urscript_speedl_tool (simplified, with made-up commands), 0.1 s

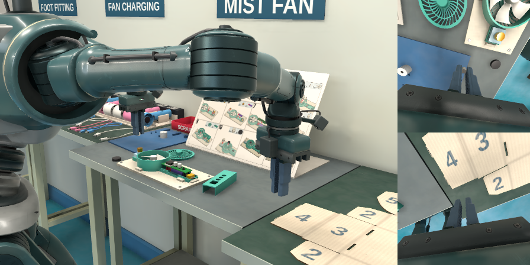R 165 354 827, 0 100 0, 52 0 -86, 10. L -196 377 1353, 0 100 0, -71 0 -70, 10. Base. Camera 452, 0 27 96, 100 0 0

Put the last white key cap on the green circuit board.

right: speedl(in_tool([0.000, 0.000, 0.000, 0.00, 0.00, 0.00]), a=5)
right: rq_move(231)
left: speedl(in_tool([0.222, 0.045, -0.064, 0.00, 0.00, 0.00]), a=5)
left: rq_move(239)
set_base([0.000, 0.000, 0.00])
